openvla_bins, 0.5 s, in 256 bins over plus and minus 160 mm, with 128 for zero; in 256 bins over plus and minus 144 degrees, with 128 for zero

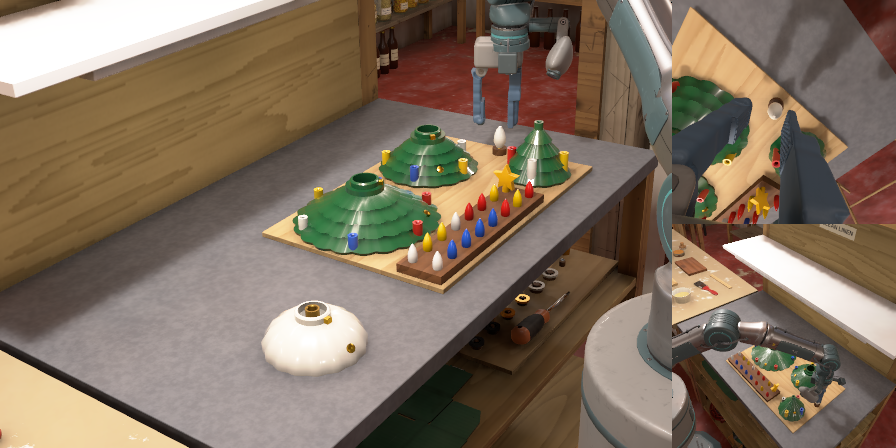R 311 -190 1712, 6 89 45, 97 4 -22, 40. Camera 690, -6 -89 -45

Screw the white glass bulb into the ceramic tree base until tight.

129 150 138 128 128 128 115
